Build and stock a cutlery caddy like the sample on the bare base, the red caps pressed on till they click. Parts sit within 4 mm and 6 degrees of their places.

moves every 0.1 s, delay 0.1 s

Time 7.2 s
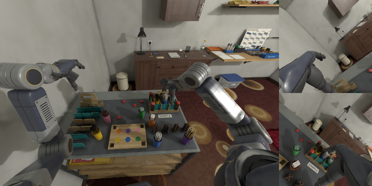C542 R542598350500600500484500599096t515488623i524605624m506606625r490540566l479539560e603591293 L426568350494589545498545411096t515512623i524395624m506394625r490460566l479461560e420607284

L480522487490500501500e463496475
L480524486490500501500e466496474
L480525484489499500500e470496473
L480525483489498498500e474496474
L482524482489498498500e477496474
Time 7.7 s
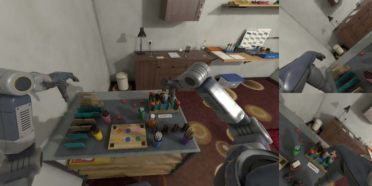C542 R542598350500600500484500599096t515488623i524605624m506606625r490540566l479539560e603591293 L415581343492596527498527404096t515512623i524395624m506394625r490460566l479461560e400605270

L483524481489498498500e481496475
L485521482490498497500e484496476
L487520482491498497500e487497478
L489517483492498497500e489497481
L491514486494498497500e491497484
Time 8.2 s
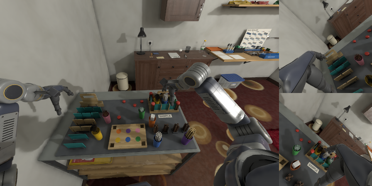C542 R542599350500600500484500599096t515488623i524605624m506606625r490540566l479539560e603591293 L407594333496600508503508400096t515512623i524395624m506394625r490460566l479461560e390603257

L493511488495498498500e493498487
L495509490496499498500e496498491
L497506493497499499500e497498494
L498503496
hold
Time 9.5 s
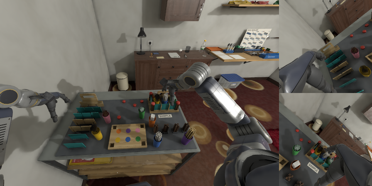C542 R542598350500600500484500599096t515488623i524605624m506606625r490540566l479539560e603590293 L404599327500600500506500400096t515512623i524395624m506394625r490460566l479461560e386602249

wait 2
L500499499
R500503499e499503500 L500502499e500502501
R500510499e499511500 L500510499e500510500
R501518499e500518500 L500518499e500518500
R501522499e500522500 L500522499e500522500
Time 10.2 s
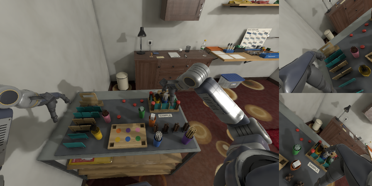C542 R541599350500600500484500599096t515488623i524605624m506606625r490540566l479539560e603590293 L404600327500600500506500400096t515512623i524395624m506394625r490460566l479461560e387602249

R500521499e500521501 L500521499e500521501
R500516499e499517502 L501516499e499517502
R500507498 L501507499e499508502
hold
L500499498
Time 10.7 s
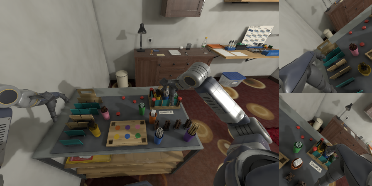C542 R542598350500600500484500599096t515488623i524605624m506606625r490540566l479539560e603590293 L404599327500600500506500400096t515512623i524395624m506394625r490460566l479461560e386602249

hold
hold
L519503500501507500500t500498501i500504501m500502500
L538507501501514501500t500490501i500514501m500511500
L548509502501517502500t500489501i500514501m500512500
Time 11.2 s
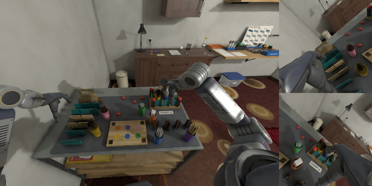C542 R542599350500600500484500599096t515488623i524605624m506606625r490540566l479539560e604591293 L409600327499600501499501400096t515511623i524397625m506395625r490460566l479461560e387603250

L550509502502517502500t500487501i500511500m500512500
L551509501502518502500t500488500i500510500m500512500e509506512
L551509501502518501500t500488500i500511500m500512500e508503513
L550509501502518501500t500488500i500511500m500512500
L550510501502518502500t500488500i500510500m500512500
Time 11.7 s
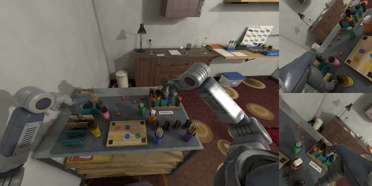C542 R541599350500600500484500599096t515488623i524605624m506606625r490540566l479539560e603591293 L436606329496600504466503406060t515491624i524418626m506415625r490460566l479461560e392606256

L550510501502518502500i500505500m500505500
L550509501502518501500t500498500i500503500m500505500
L550509502502518501500t500498500e513499521
L550509501502518501500t500493499i499506499m500505499r500500499l500500499e513497522
L549509501502518501500t500498500i500501500m500501500r500500499l500500499e516497522
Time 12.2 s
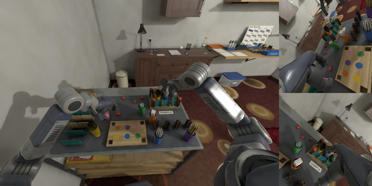C542 R541598350500600500484500599096t515488623i524605624m506606625r490540566l479539560e603590293 L464611330495599509436504424042t515482625i524425626m506425625r490460566l479461560e399607267

L549509501502518502500r499500500l500501500e519496523
L549510501502518502500r500500501l500500501e520495524
R500500499 L550510502502518501500e522495523
L549509502502518501500e524494523
L549509501503518501500e526493522
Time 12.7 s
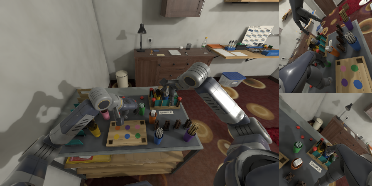C542 R541599350500600500484500599096t515488623i524605624m506606625r490540566l479539560e603591293 L492617332495599514413503450040t515481625i524426626m506426625r490460566l479461560e409604280

L549509501503518501500
L549509501502518501500
L549509501502518501500
L547510502502517501500
L538517501502514501500
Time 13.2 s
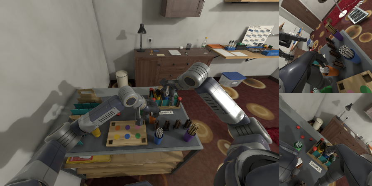C542 R541599350500600500484500599096t515488623i524605624m506606625r490540566l479539560e603591293 L519622333498598519401501483040t515481625i524426626m506426625r490460566l479461560e426600292

L527524500502511500500
L514528499501506500500e509507498
L503529499
L499528499
L499524499
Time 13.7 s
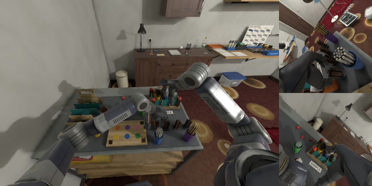C542 R541599350500600500484500599096t515488623i524605624m506606625r490540566l479539560e603590293 L529636333499598520400500496040t515481625i524426626m506426625r490460566l479461560e435601293

L499514499
hold
hold
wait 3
Rt500508501i500489501m500492500 L498499498t500494500i500506500m500505500
Rt500512501i500485501m500488500 L496500498
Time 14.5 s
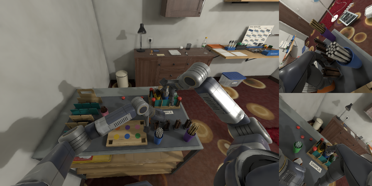C542 R541599350500600500484500599096t515488623i524605624m506606625r490540566l479539560e603590293 L529641334499598520400500496040t515481625i524426626m506426625r490460566l479461560e435605291

Rt500512501i500487500m500488500 Lt500494500i500506500m500505500
Rt500512500i500489500m500488500 Lt500495500i500506500m500505500
Rt500513500i500488500m500488500 Lt500495500i500506500m500505500
Rt500513500i500487500m500488500 Lt500495500i500506500m500505500
Rt500512500i500489500m500488500 Lt500498500i500502500m500505500
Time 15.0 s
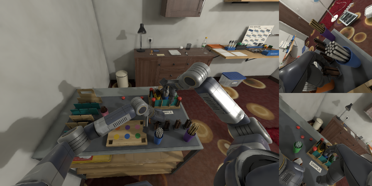C542 R541599350500600500484500599066t515506624i524585625m506588625r490540566l479539560e603590293 L529642333499598520400500496023t515473625i524435626m506434625r490460566l479461560e435605291

Rt500509500i500495500m500490500 Lt500500499m500505500
Rt500503500i500497500m500495500 Lt500494498i499505498m500502499r500500499l500500499
Rt500502500m500497500 Lt501487497i499507498m500503498r500500497l500500497
Ri500498500 Lt501482495i499508497m500504497l501500497
Rt500506499i500496499m500496499r500501498l500501498 Li499508498m500505498r500500497
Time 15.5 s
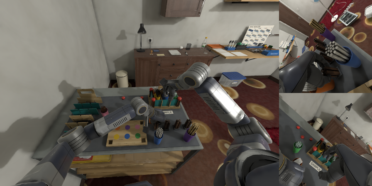C542 R541599350500600500484500599043t515517624i524574625m506576625r490540566l479539560e603590293 L529642333499598520400500496020t515472624i524438626m506437625r490460565l478461559e435605291

Rt500502500i500499500m500499500r500501500l501500500 Lt501485496r500500497l501499497
Ri500501500 Lm500506498r500500497
Rr500500501l500500501 Li498509497r500500497
Rt500499500i500502500 L499497499r500500497l500500498
Ri500501500 L499487499
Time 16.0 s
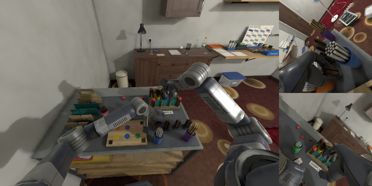C542 R541599350500600500484500599039t515520624i524573625m506574625r490541566l479539560e603590293 L529642333499598520400500496019t515471624i524437626m506436625r490460561l479460555e435605291

R499501498 L497476499t502485496r500499497l500500498
R500512494500501498500 L489470499500499500500
R501525489500502496500 L479469500l500499498e485488504
R502535485501503495500 L466480502e475495497
R503542483501503494500 L455495502r499499499e469504487
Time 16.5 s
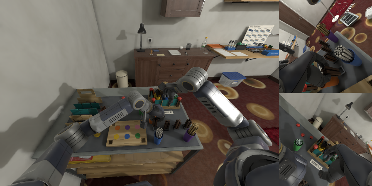C542 R542604348503600499486501599040t515519624i524574625m506574625r490540566l478539560e603594290 L524630334499598521400500495019t515471624i523437626m506436625r490459557l479460552e431601293

R503545482501503493500 L450502503e468509482
R502544482501503493500 L449502503e470508480
R503544482501503493500 L450502503r500498499l500499499e472507480
R503543483501503494500 L450501503e474505480
R502538485500503495500 L450502503e476505479
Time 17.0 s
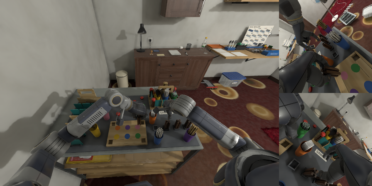C542 R545629339515599501492500600040t515519624i524574625m506574625r490540566l478539560e604606277 L498629336500598521400501495019t515471624i523437626m506436625r490458556l478459551e415605283

R502529488500502495500 L450502503e479503480
R501516493 L451502503e481502481
L451501504e482501482
L451501504e484500483
L454503503e487500485
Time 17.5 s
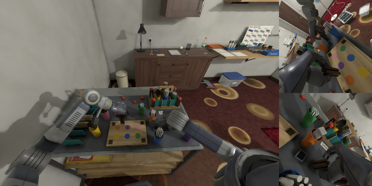C542 R546642335521598501495500600040t515519624i524574625m506574625r490540566l478539560e603611270 L471630338500598521400501495019t515471624i523437626m506436625r490457556l478458550e403607272

L467509501e492502488
L481512500
L492509500
hold
hold
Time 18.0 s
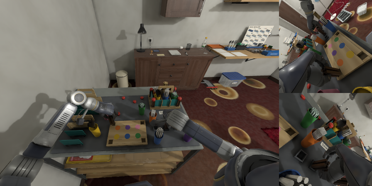C542 R546641335521598501494500600040t515519624i524574625m506574625r490540566l478539560e603611271 L455634340500598521400501495019t515471624i523437626m506436625r490457556l478458550e399608266

hold
hold
hold
R500499498500501500500
hold
hold
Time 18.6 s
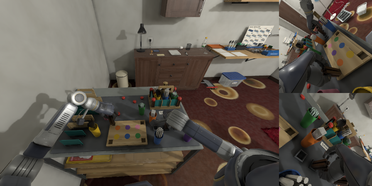C542 R546641334521598500495501600040t515519624i524574625m506574625r490540566l478539560e603611271 L456635340499598521400500495019t515471624i523437626m506436625r490457556l478458550e399608266

hold
L501501499
L502503499500499500500
L502504499
L502504500500499501500t503485496i499508498m499507497
L501505500
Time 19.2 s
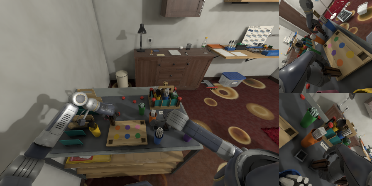C542 R546641334521598500495501600040t515519624i524574625m506574625r490540566l478539560e603611271 L456636340499598520400500494019t515471624i523437626m506437625r490457556l478458550e399609265

L500505499
L500505499
L500505499
L500505499
L500505499
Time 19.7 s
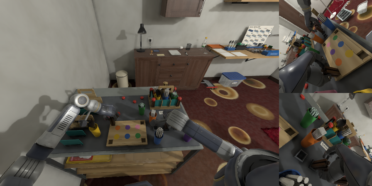C542 R546641334521598500495501600040t515519624i524574625m506574625r490540566l478539560e603611271 L456639340498598520400499494019t516471624i524437626m505437625r490457556l478458550e400610265

L500505499
hold
hold
L500500499
hold
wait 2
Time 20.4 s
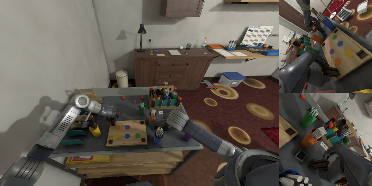C542 R546641335521598500495501600040t515519624i524574625m506574625r490540566l478539560e603611271 L456640340498598520400499494019t516471624i524437626m505437625r490457556l478458550e400610265

L500499499t501486496m500506498
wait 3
Rt500501500m500499500
Rt500505500i500495500m500495500 Lt500493499i500504499m500503499
Lt500501500i500499500m500499500
Rt500505500m500495500 Lt500502500i500498500m500498500
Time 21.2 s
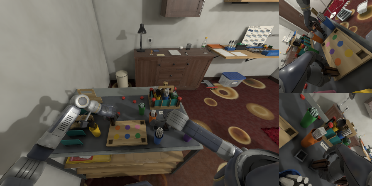C542 R546641334521598500495501600037t515520624i524573625m506572625r490540566l478539560e603611271 L456640340498598520400499494019t515471624i524437626m505437625r490457556l478458550e401610265

Rt500504500i500495500m500495500 L500500499t500502500i500497500m500497500
Rt500504500m500495500 Lt500503500i500496500m500496500
Rt500504500i500495500m500495500 Lt500508500i500490500m500492500r500502502l500501502
Rt500504500i500495500m500495500 Lm500492500r500501504l500501503
Rt500504500i500495500m500499500 Lr500502507l501502506
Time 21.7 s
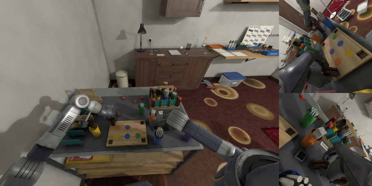C542 R546641334521598500495501600023t515527624i524566625m506565626r490540566l478539560e603611271 L456640340498598520400499494030t515476625i524431626m506431625r490457556l478458551e401610265

Rt500501500i500499500m500499500 Lm501498500l501501503
Rt500506498i500498499m500497498r500500499l501500499 Lr500500504
Rt501512496i499496498m500494497r500500497l501500497 Li500501499r500500502l501501503
Rt501515496i499493498m500492497 Lr500500502l500501504
Rr500500497
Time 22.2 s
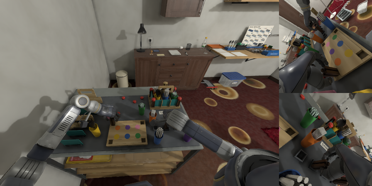C542 R546641334521598500495501600020t515528624i524564625m506563625r490540565l479539559e603611271 L456640340498598520400499494040t515481625i524425626m506426625r490459563l479460556e401610265

Rr500500497l501500498 Lr500500502
R500491499l501500498 L499491499500499500500r500501501
R500479499r500500497l500500498 L497477501500497499500r500501501
R498466498r500500497l500500498 L492467504500493499500
R496457497e497486528 L485465508499489499500
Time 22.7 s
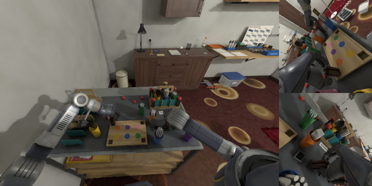C542 R546637334521598501495500600019t515529624i524563625m506563625r490540561l479540555e603610273 L456636340498598520400500492040t515481625i524426625m507426625r490460566l478461559e400609265

R488455492r500501497l500501498e492483537 L480471511498485498500
R477460486e483481544 L478480513498483498500
R465473482e478474550 L477488513499483498500
R456487480r500501499l500501499e473467553 L477493513499483498500
R452496489e468460551 L477496513499482498500
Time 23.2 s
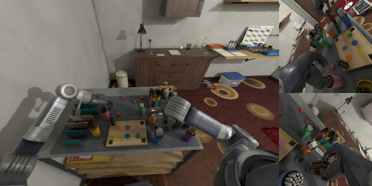C542 R536617329521598501495500600019t515529624i524563625m506563625r490541557l479541552e596600293 L446623347496599517406502465040t515481625i524426625m507426625r490460566l478461559e396604267

R451499504500500500500e464457545 L478497513499482498500
R456503520r499501499l500501499e468458534 L478499513498483498500
R463507531e475464523 L477499514498483498500
R473517531e482484512 L478498514499483499500
R481530525e487505504 L479498513499482499500
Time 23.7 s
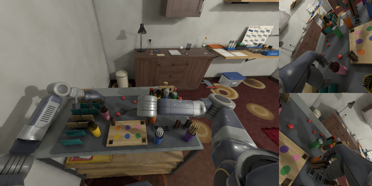C542 R512617334522598501495500600019t515529624i524563625m506563625r490542556l478542551e579578315 L433622354496599512423504436040t515481625i524426625m507426625r490460566l478461559e395602266

R489537515e493516499 L479498512499482498500
R496537507e498517496 L478498513499483498500
R500527502e501513496 L478499513498483498500
L479499513498483499500
R501502499 L479498513499483499500
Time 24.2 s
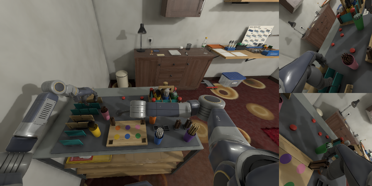C542 R506634342521598500495501600019t515529624i524563625m506563625r490542556l478542551e575583315 L421621362496600507449504414040t515481625i524426625m507426625r490460566l478461559e394600267

L478498513499483498500
L478499513499482498500
L479498513499482499500e499490508
L479498513499483499500
L478500513499483498500
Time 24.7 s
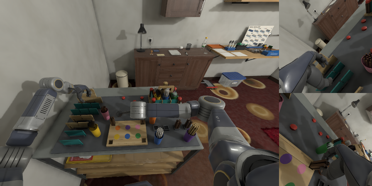C542 R506635342521598501495500600019t515529624i524563625m506563625r490542556l478542551e575583315 L408621370498600503480502402040t515481625i524426625m507426625r490460566l478461559e394596271

L481507512499485498500
L485517509499488499500
L492525505499493500500
L498528501
L500529499
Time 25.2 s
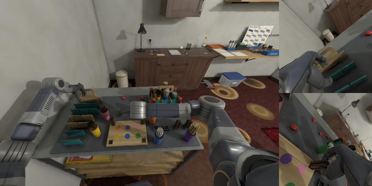C542 R506634342521598501495500600019t515529624i524563625m506563625r490542556l478542551e575583315 L399628376501600500505500400040t515481625i524426625m507426625r490460566l478461559e396595274

R501499499 L501529499
L501528499e505509496
L501526499e504507498
L501517498
L502507498
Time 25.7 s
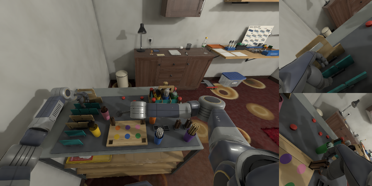C542 R506634342521598501495500600019t515529624i524563625m506563625r490542556l478542551e575583315 L399643376500600500505500400040t515481625i524426625m507426625r490460566l478461559e399601272

hold
hold
L500499499500499500500
hold
R501501500500499500500
R501503501499498500500
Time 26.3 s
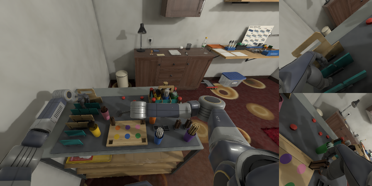C542 R506634342521598501495500600019t515529624i524563625m506563625r490542556l478542551e575583315 L399645376501600500506500400040t515481625i524426625m507426625r490460566l478461559e399602272

R500505501498498499500
R500505500499498499500
R500505499500499500500
R501505499
R501505499
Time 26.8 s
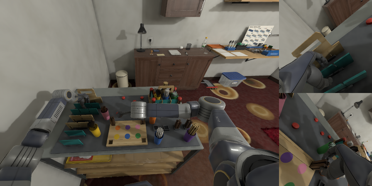C542 R506637343522598500492502600019t515529624i524563625m506563625r490542556l478542551e576584315 L399645376500600500506500400040t515481625i524426625m507426625r490460566l478461559e399602272

R501505499
R500505499
R500505499 L501499499
R501504499
hold
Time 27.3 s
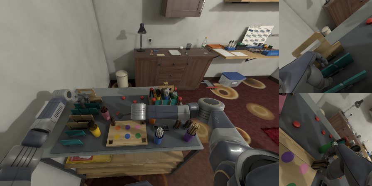C542 R506640343522598500492502600019t515529624i524563625m506563625r490542556l478542551e576586314 L399645376501600500506500400040t515481625i524426625m507426625r490460566l478461559e399602272

hold
hold
R501500499
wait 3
Rt501509498i499496499m500496499 L502497500t500494500i500504500m500505500
Rt500502500i500499500m500499500 L503496501500501500500
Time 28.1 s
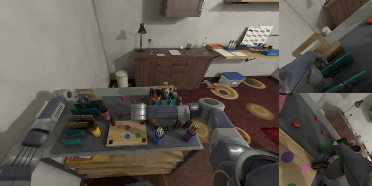C542 R506640343522598500492502600019t515529624i524563625m506563625r490542556l478542551e576586314 L399645376501600500505500400040t515481625i524426625m507426625r490460566l478461559e399602272

Rt500499500i500501500m500501500 L503497501i500504500m500505500
Rt500498500i500502500m500502500 Lt500495500i500504500m500505500
Rt500497500i500504500m500504500 Lt500495500i500504500m500505500
R500497499t500495500i500506500m500507500r500500501l500500501 Lt500495500i500504500m500505500
R500487499t500493500i500508500m500509500r500500503l501498503 Lt500495500i500504500m500505500
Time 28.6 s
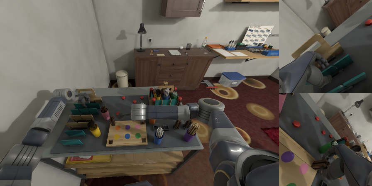C542 R506640343522598500492502600024t515526624i524566625m506565626r490542556l478542551e576586314 L400645376501600500505500400025t515473625i524432625m507434625r490460566l478461559e399601273

R502476499500499500500r500499503l501497504 Lt500495500i500504500m500505500
R507466499499495501500i500504500r500498507l500499503 Lt500495500i500504500m500505500
R514461498499490501500l500500502e523480496 Lt500495500i500504500m500505500
R520467496499486501500r500500504l500500502e533481490 Lt500495500i500504500m500505500
R523479496498484502500r500500502e538488483 Lt500495500i500504500m500505500
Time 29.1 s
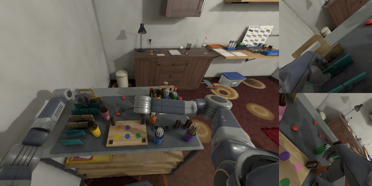C542 R509627343521598500484503599039t515520624i524574626m506574626r490540563l478540555e581580314 L400645376501600500505500400011t515466625i524438625m507441625r490460566l478461559e399601272

R525488496497483502500r500500502l500500502 Lt500495500i500504500m500506500
R525493496498482502500 Lt500495500i500504500m500505500
R524497496498482503500l501500502 Lt500500499i500504500m500501499
R524499496498482503500 Li500505500
R525499496498482502500 Li500505500
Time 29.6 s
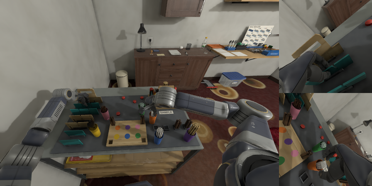C542 R521620341517599503453505588040t515520624i524574626m506574626r490540566l478540558e602577300 L400644376501600500505500400002t515462625i524444625m507446626r490460566l478461559e399601273

R525499496498482502500l500499501e526499467 Lt500496499i499500500m499502499
R524500496498483502500 Lt501489497i499501498m499505498r500500499l501500499
R524500496498483502500 Lt501484495i498503497m499506497r500500497l501500497
R524500496498482502500 Lt501484495i499506498m500507497
R525499497498482502500 Lt501486495i499506498m500508496r500500497
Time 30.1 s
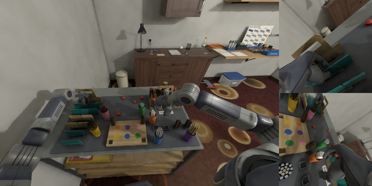C542 R534620339511599504427506568040t515520624i524574626m506574626r490540566l478539559e615578282 L400645376501600500505500400000t515461624i523445625m506446625r490460565l479461558e399601273

R524499497498482502500 Lr500500497l501499498
R524500496498482502500 Ll501499498
R524501496498482501500e503503490 Lr500500497l500499498
R524502496498481501500e502502493 L500497499
R524505496498481502500e500505496 L500486499r500499497l500500498
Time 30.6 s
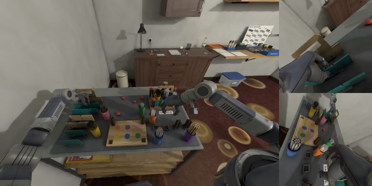C542 R547620338506600503408505540040t515520624i524574626m506574626r490540566l478539559e619581272 L400645376501600500505500400000t515460624i524446625m507446625r490460561l479460555e399601273

R523508496498482502500e499507498 L500472499
R523513496498482502500e498508500 L500460498r500499498l500499498
R523520497499483502500e497508501 L501452498
R520530497499485501500 L504450497r499499498l500499498
R515537497499489501500 L510451495
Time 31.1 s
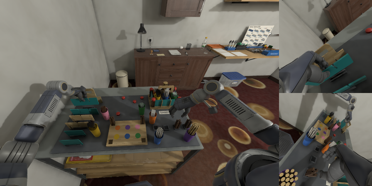C542 R560626336501600501400501506040t515520624i524574626m506574626r490540566l478539559e619585269 L400628376500600500505500400000t515460624i524446625m507446625r490459558l479459552e396595274

R508535498499494500500 L520458490
R503527498 L531465486r500498499
R500514498500499500500 L540477482e499496501
R500504499 L546488479
L548496478500500500500
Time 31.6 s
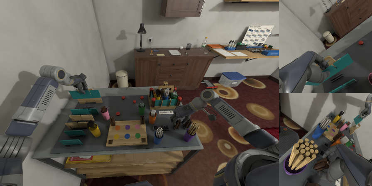C542 R564642335500600499400500495040t515520624i524574626m506574626r490540566l478539559e616592269 L413608371500600500505500400000t515460624i524446625m507446625r490457556l478459551e394590276

L549499478
L549500478
L549500478e510504508
L549499478e511501511
L548499478e514500513
